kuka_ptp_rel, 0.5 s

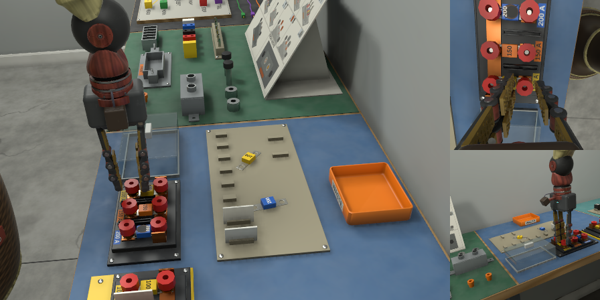R joints -19 5 45 111 0 20 90, 408 129 57, 0 0 -100, -95 -32 0, 31. Torso joints 305. Camera 696 -511 583, -15 81 -57, 99 15 -4

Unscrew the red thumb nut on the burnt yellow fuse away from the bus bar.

PTP_REL {A1 -0.12, A2 0.04, A3 0.20, A4 -0.15, A5 -0.27, A6 -0.17, A7 56.56}
